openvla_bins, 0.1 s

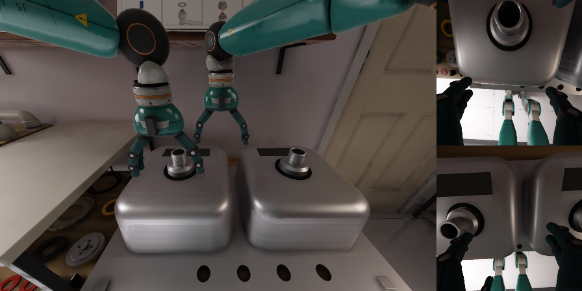R 9 -21 433, 1 87 49, 100 -2 1, 124, tips 0 -71 145, 12 70 146, -12 70 146. L -113 51 331, -2 86 50, 100 0 2, 124, tips 0 71 146, 12 -70 147, -12 -70 147. Base. Head 0 30. Camera 269, 0 -87 -50

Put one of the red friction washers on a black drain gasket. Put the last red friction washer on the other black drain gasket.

128 128 128 128 128 128 251 128 128 128 128 128 128 128 128 128 128 128 128 128 128 128 250 128 128 128 128 128 128 128 128 128 128 133 128 128 128
